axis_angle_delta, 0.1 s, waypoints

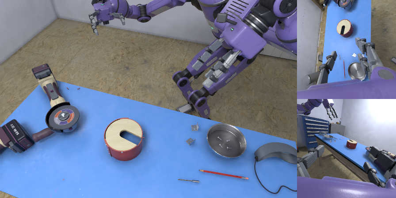R 596 -157 214, 10 99 -7, 99 -10 -1, 128. L 481 425 325, 58 -8 -81, -49 -83 -27, 67. Camera 839 743 740, -29 -58 -76, -89 45 0

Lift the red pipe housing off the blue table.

right position: 0.0 0.0 0.0
left position: 9.3 -0.5 -6.0; rotation: -0.22 0.42 -0.88 15.1; gripper: 6.8
